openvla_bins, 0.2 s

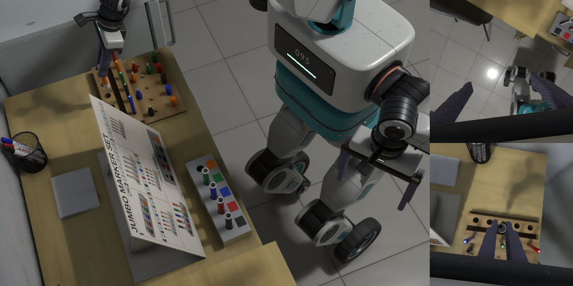R -323 -209 1633, -27 62 73, -35 -77 53, 17. L 333 96 1219, 6 54 84, -84 -43 33, 128. Base. Camera 1398, -6 -54 -84

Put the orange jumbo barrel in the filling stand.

150 129 100 128 128 128 0 128 128 128 128 128 128 255 128 128 128
